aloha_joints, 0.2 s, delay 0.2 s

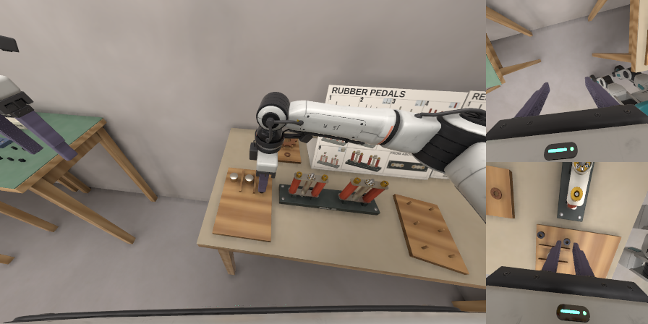R joints 84 24 -89 97 -96 90 -8, 446 -69 61, 0 0 -100, -99 15 0, 30. L joints -35 114 42 91 109 -94 4, 434 453 229, 0 0 -100, -22 -98 0, 92. Torso joints 382. Base. Head -1 48. Camera 149 -1 499, 67 -1 -75, -2 -100 0
[-0.609, 1.985, 0.730, 1.586, 1.908, -1.637, 0.067, 0.72, 1.459, 0.421, -1.546, 1.697, -1.675, 1.566, -0.146, 0.23, 0.382, 0.000, 0.000, 0.000, -0.016, 0.842]

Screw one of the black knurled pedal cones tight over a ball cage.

[-0.609, 1.986, 0.730, 1.586, 1.908, -1.636, 0.067, 0.72, 1.426, 0.422, -1.567, 1.689, -1.709, 1.534, -0.151, 0.23, 0.382, 0.000, 0.000, 0.000, -0.016, 0.842]
